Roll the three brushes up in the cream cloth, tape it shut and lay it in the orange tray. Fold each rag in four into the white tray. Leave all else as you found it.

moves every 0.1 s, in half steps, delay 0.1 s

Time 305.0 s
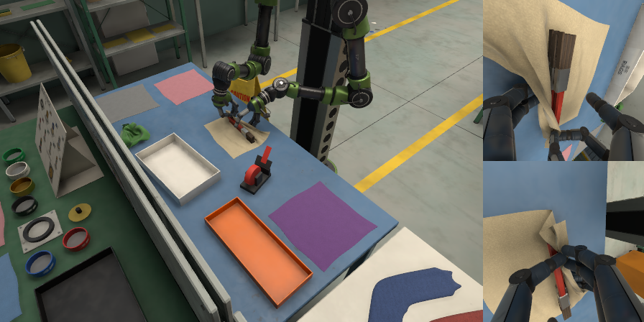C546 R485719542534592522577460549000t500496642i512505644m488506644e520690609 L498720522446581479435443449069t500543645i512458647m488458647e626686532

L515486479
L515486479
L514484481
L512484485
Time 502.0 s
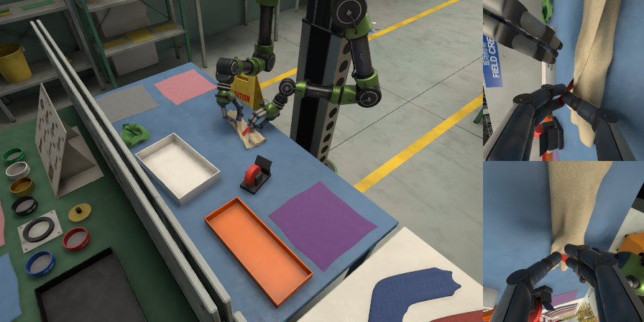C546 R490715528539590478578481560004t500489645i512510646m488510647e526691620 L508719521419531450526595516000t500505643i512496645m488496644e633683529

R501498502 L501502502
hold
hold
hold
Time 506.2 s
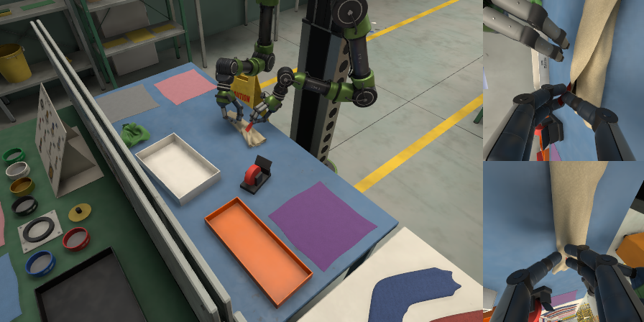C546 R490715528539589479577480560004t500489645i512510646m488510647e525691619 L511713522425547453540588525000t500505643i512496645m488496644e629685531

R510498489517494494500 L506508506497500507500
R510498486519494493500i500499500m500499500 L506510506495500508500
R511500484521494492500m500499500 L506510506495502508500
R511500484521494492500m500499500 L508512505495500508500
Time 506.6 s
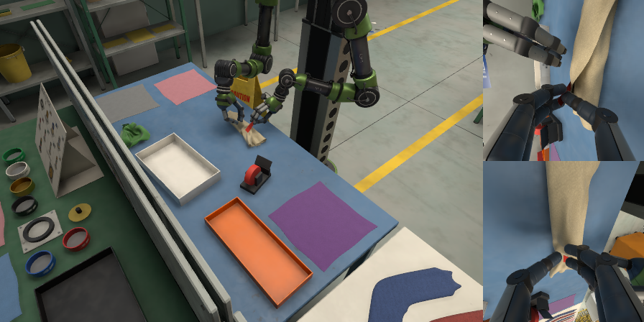C546 R492715527543589488575472560004t500489645i512510647m488510647e522691613 L511714522424544452537590523000t500505643i512496645m488496644e631684530

R512500485519494493500m500501500 L506510506497500507500
R513500487518494491500t500504500i500496500m500496500 L506510506497500507500
R514502489516496492500i500495500m500495500 L505510504496502505500
R517502489515496493500t500505500 L505510504496502505500
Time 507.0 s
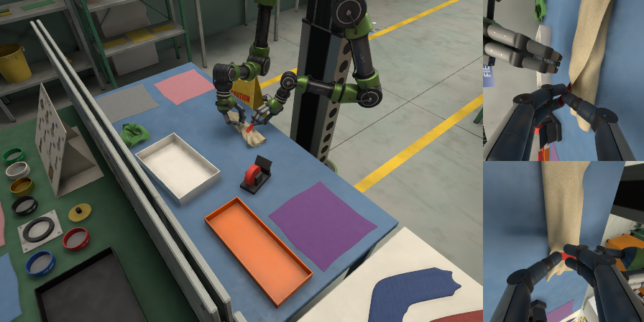C546 R494715524548588501571460559001t500490645i512508647m488508647e518689606 L512716523422539451533592521000t500505643i512496645m488496644e633683528

R517502489516496495500t500501499i500499499m500499499 L503510505496500505500
R517504489515496493500t500505498i500496498m500496498 L503510505497500507500
R516504488515498493500t500510496i500492497m500492497 L502512503
R519504488513498494500 L502512503498500504500
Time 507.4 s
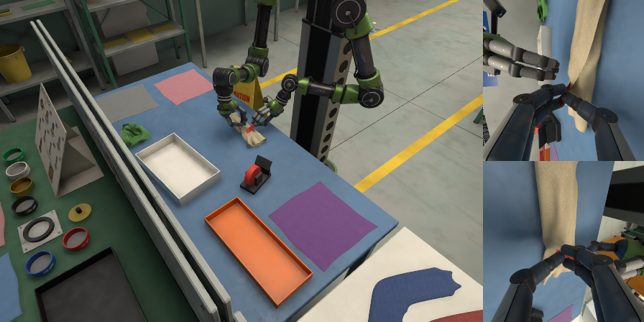C546 R497716522551585510568453556000t500494644i512504646m488504646e516687600 L512718523421536451530593519000t500505643i512496645m488496644e635682526

R519504488513498494500t500506497i500495498m500495498 L502510503498500504500
R518504491513496494500t500501500i500499500m500499500 L502510503496500505500
R515504490513496494500 L502510503496500505500
R514504491511498495500 L502508503498500504500
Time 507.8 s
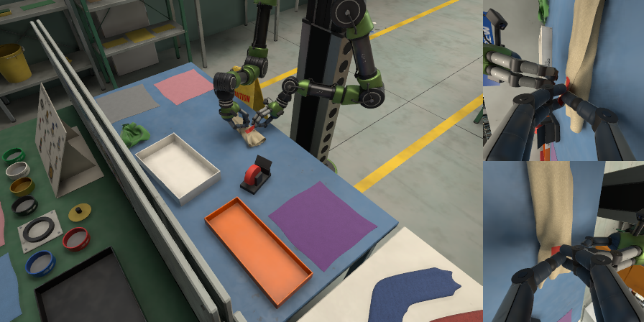C546 R500717520554582518565446553000t500495645i512503646m488503646e515686596 L513720524420533450528594517000t500505643i512496645m488496644e635682525

R511504495508498497500 L502506503
R508502497506500498500 L502504503
R504500500 L502502503498500501500
hold
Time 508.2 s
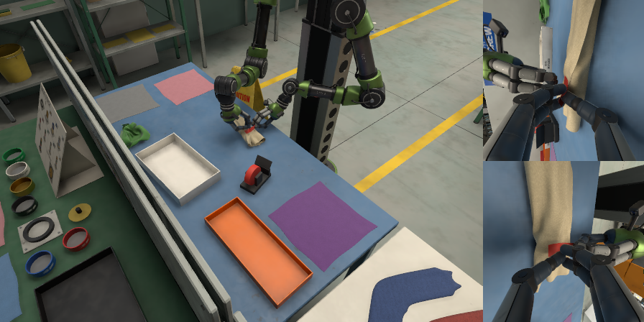C546 R502717519555580522563442551000t500495645i512504646m488504647e515685592 L513721524419532450527595517000t500505643i512496645m488496644e635681524

hold
hold
hold
hold
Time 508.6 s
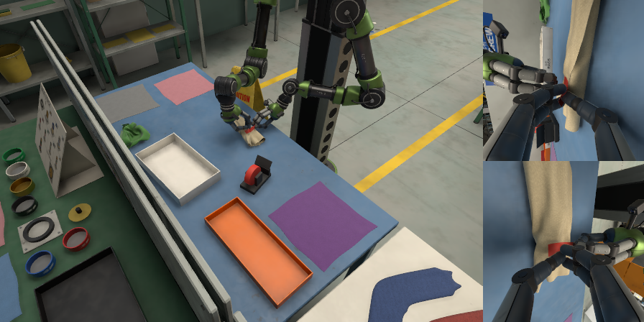C546 R502717519556580523564442550000t500495645i512504646m488504647e515684592 L513721524419531450526595516000t500505643i512496645m488496644e635681524

hold
L499500503
hold
hold
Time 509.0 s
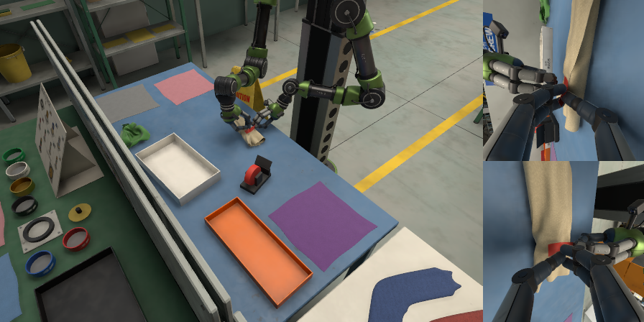C546 R502717519556580523564442551000t500495645i512504646m488504647e515684592 L513721524419531450526595516000t500505643i512496645m488496644e635681524

hold
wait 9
R502502503
R504506502
R507510503
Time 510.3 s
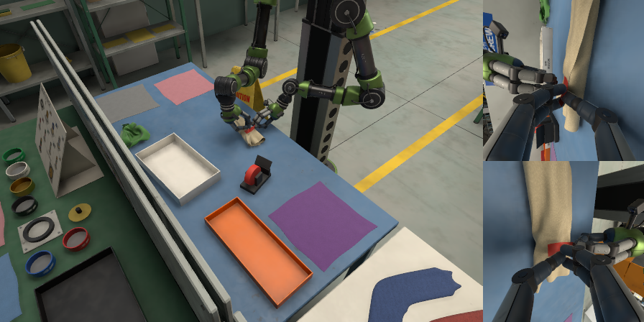C546 R502718519556580523564442550000t500495645i512504646m488504647e515684592 L513721524419531450526595516000t500505643i512496645m488496644e635681524

R505512504
R504512502
R501512502
R501510502
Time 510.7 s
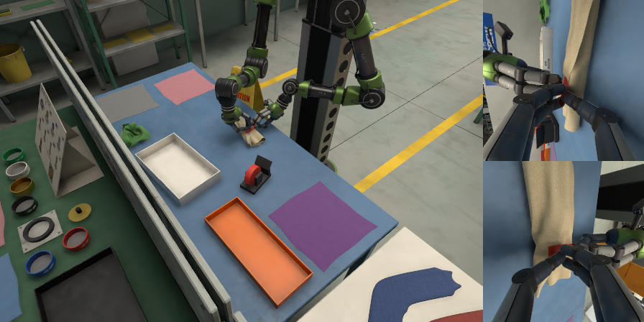C546 R502720519556580523563441550000t500495645i512504646m488504647e515685593 L513721524419531450526595516000t500505643i512496645m488496644e635681524

R501508502
R501508502
R501508502
R499508503
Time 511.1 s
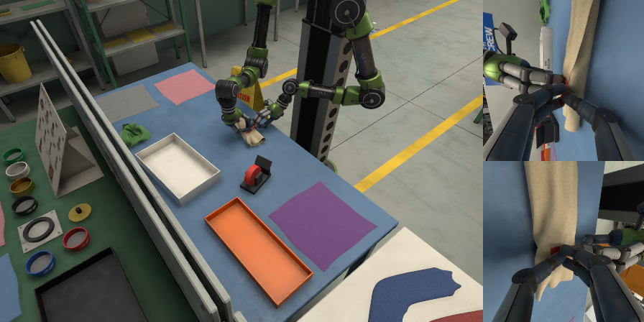C546 R503722519556580523563441550000t500495645i512504646m488504647e515685593 L513721524419531450526595516000t500505643i512496645m488496644e635681524

R499506503
R499506503t500504498i500496498m500496498
R501508502t500508496i500492497m500492497
R501510502t500511494i500490495m500490495
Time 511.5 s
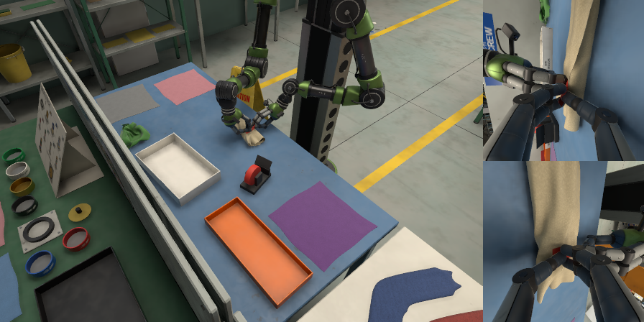C546 R502723519556580523563442551000t500496644i512504646m488504646e515685593 L513721524419531450526595516000t500505643i512496645m488496644e635681524

R501498502t500510495
hold
hold
hold
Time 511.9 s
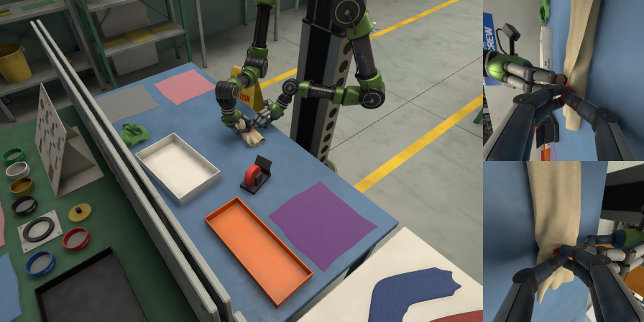C546 R502723519556580523564442550000t500498643i512503646m488503646e515685593 L513721524419531450526595516000t500505643i512496645m488496644e635682524

Ri500491496
hold
hold
R501500502
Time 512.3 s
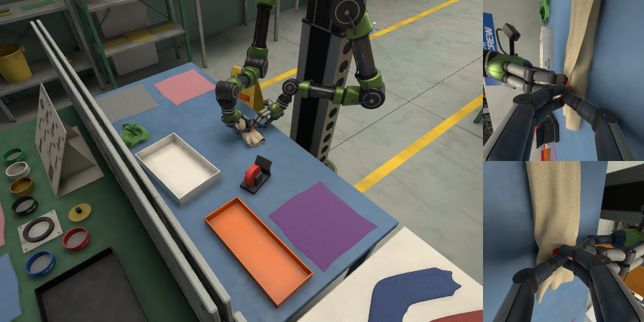C546 R502723519556580523564442550000t500498644i512503646m488503646e515685593 L513721524419531450526595516000t500505643i512496645m488496644e635681524

R501502502
R501504502
hold
R499504503
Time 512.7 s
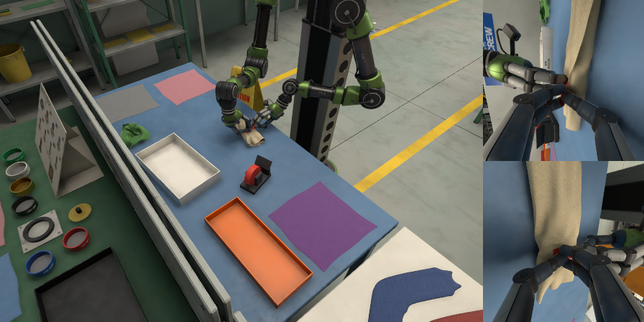C546 R502723519556580523563442551000t500498643i512503646m488503646e515685593 L513721524419531450526595516000t500505643i512496645m488496644e635681524

hold
hold
hold
hold
L501498502
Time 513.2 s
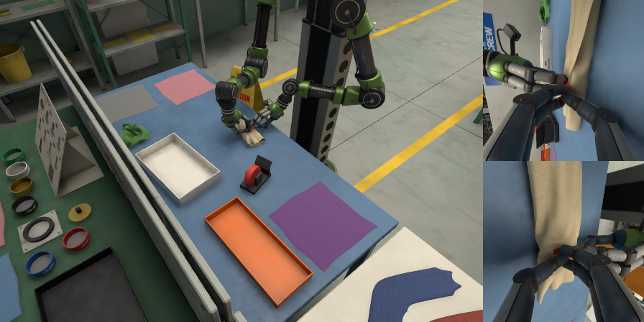C546 R502723519556580523563441550000t500498643i512503646m488503646e515685593 L513721524419531450526595516000t500505643i512496645m488496644e635682524

R502502503 L501496502t500494498i500505498m500503499
Lt500500501i500499500m500499500
L498494501t500506502i500494501m500494502
L498494501t500506502
L498492501t500511502i500491501m500491501
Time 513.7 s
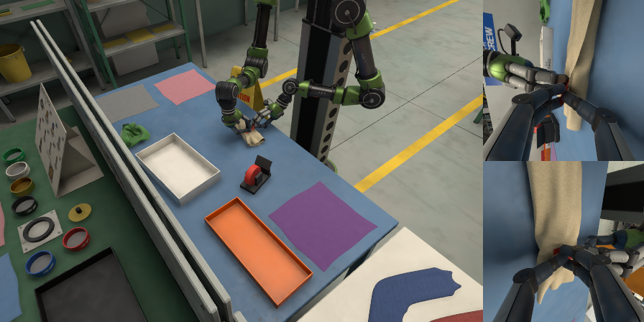C546 R502723519556580523563441550000t500498643i512503646m488503646e515685593 L513721524419531450526595516000t500506644i512494645m488494645e635682524

L500492500t500507502i500496501m500496501
L500492500t500510501i500495500m500494500
L500494500i500498500m500497500
L502494503t500508500i500497500m500497500
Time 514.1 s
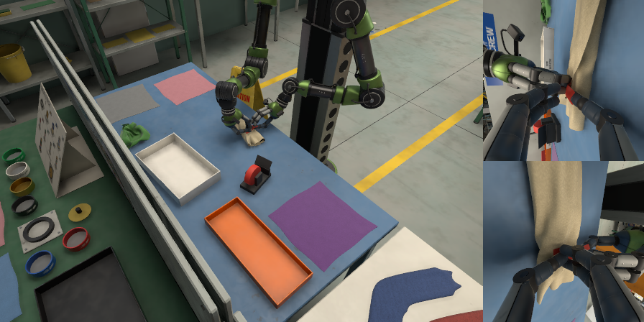C546 R502723519556580523563442550000t500498643i512503646m488503646e515685593 L512720524419531450526595516013t500516646i512487646m488487646e635682524

L506496506
L510498508
L513500509t500502500m500499500
L514498510t500499500
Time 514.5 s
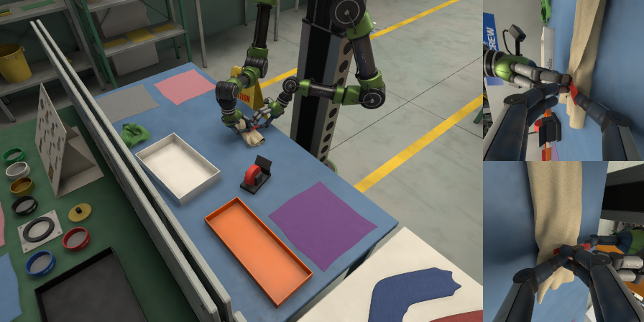C546 R502723519556580523563441550000t500498643i512503646m488503646e515685593 L513719524419531450526595516021t500522646i512485646m488485646e635681523

L516498511t500498500
L516498511t500497500
L515500512t500497500
L513500509t500496500
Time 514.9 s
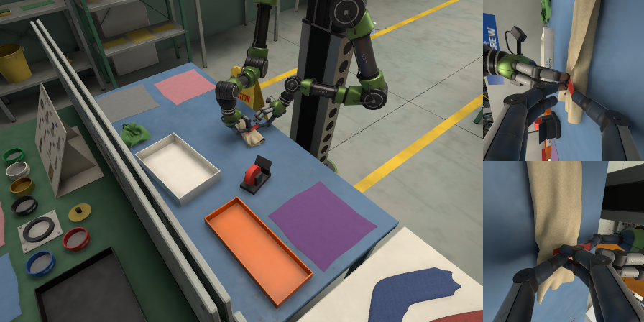C546 R502723519556580523563441550000t500498643i512503646m488503646e515685593 L516719526419531450526595516020t500521646i512484646m488484646e636680521

L509500506
Lt500497500
L502500503t500499500
hold
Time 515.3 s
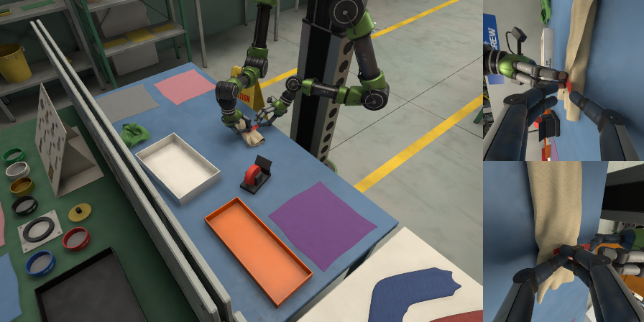C546 R502723519556580523563441550000t500498643i512503646m488503646e515685593 L517719527419531450526595516016t500517646i512484646m488484646e637680519

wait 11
L502496503
L503494505502500499500m500501500
L503490505502500496500
L503486505503500493500t500499500m500499500
